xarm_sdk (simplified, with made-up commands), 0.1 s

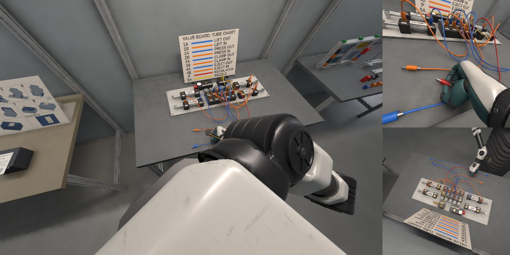R 185 -381 -4, 31 14 -94, 42 -91 0, 3, tips 18 33 106, 18 58 108, 7 44 70, -10 40 61, -21 40 55. Base. Head -45 60. Camera 36 -51 695, 35 -35 -87, -71 -71 0
arm.set_servo_cartesian([184.6, -380.9, -4.3, -179.9, -20.1, 24.7])
arm.set_gripper_position(25)
arm.move_thumb(17.7, 33.3, 106.0)
arm.move_index(18.3, 58.3, 107.6)
arm.move_middle(6.5, 44.0, 69.5)
arm.move_ring(-9.7, 40.2, 61.4)
arm.move_little(-20.9, 39.7, 55.3)
base.move(0.0, 0.0, 0.0)
head.move(-44.9, 60.0)

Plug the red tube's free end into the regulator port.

arm.set_servo_cartesian([184.7, -380.8, -3.8, -180.2, -20.0, 24.7])
arm.set_gripper_position(2)
arm.move_thumb(17.7, 35.7, 104.7)
arm.move_index(18.8, 55.8, 106.6)
arm.move_middle(6.5, 43.9, 68.1)
arm.move_ring(-9.8, 40.2, 61.1)
arm.move_little(-20.4, 39.8, 55.2)
base.move(-0.1, 0.0, 0.0)
